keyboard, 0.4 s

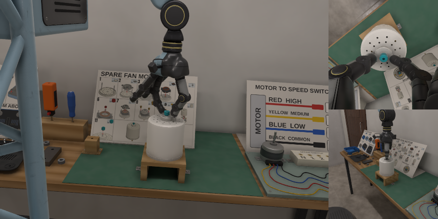R 29 278 851, 0 100 -2, -79 1 62, 27, tips 0 -26 176, 30 122 159, 0 24 178, -30 125 157. Base. Camera 1285, 2 32 95, 100 -6 0

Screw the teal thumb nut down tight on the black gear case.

> s1 q37
